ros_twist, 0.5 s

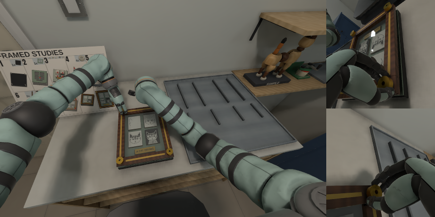R 538 -89 58, 0 0 -100, 73 -69 0, 17, tips 13 24 104, 21 54 106, 5 54 106. L 542 92 56, 0 0 -100, 85 52 1, 18, tips 14 -25 104, 20 -55 105, 5 -56 106. Base. Head -12 42. Camera 143 -16 512, 63 -15 -76, -20 -98 3

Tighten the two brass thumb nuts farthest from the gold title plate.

right_twist: {linear: {x: 0.001, y: 0.000, z: 0.018}, angular: {x: 0.00, y: 0.00, z: 1.05}}
right_gripper: {position: 0.030}
right_thumb: {thumb_x: 0.001, thumb_y: -0.018, thumb_z: 0.000}
right_index: {index_x: -0.002, index_y: 0.023, index_z: -0.001}
right_middle: {middle_x: 0.000, middle_y: 0.020, middle_z: -0.001}
left_twist: {linear: {x: -0.003, y: 0.002, z: 0.020}, angular: {x: 0.00, y: 0.01, z: 1.05}}
left_gripper: {position: 0.029}
left_thumb: {thumb_x: 0.000, thumb_y: 0.019, thumb_z: 0.001}
left_index: {index_x: 0.001, index_y: -0.016, index_z: 0.000}
left_middle: {middle_x: 0.000, middle_y: -0.016, middle_z: 0.001}
cmd_vel: {linear: {x: 0.000, y: 0.000}, angular: {z: 0.000}}
head: {pan: 0.00, tilt: 0.00}
